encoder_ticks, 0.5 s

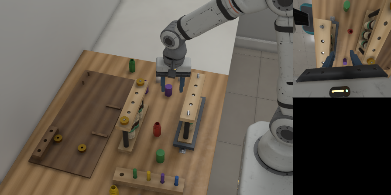R joints 16 11 124 0 45 -120, 443 -113 183, 0 0 -100, 97 24 0, 50. Torso joints 509. Base. Camera 274 777 1082, 19 -66 -72, -96 -27 -1
2235,2174,3464,2048,2557,680,50,509,0,0,2048

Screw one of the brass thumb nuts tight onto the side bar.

2097,2281,3294,2050,2619,624,38,509,0,0,2048
